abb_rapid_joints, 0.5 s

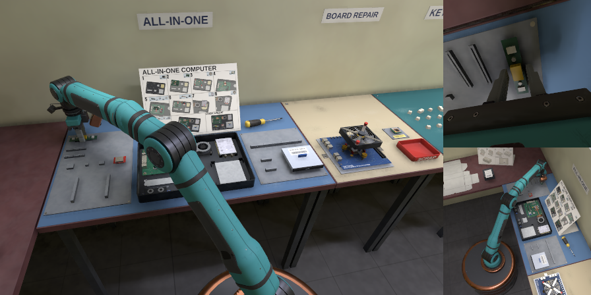R joints -49 36 60 0 83 131, 685 709 23, 0 0 -100, 99 14 0, 32. Camera -293 213 786, 75 -8 -65, -7 -100 3
MoveAbsJ [-48.6,36.5,59.7,0.0,83.4,130.7], vmax, fine, tool0;
g_MoveTo 32.0;

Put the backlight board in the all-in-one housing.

MoveAbsJ [-48.6,36.5,58.9,0.0,84.3,130.7], vmax, fine, tool0;
g_MoveTo 0.0;
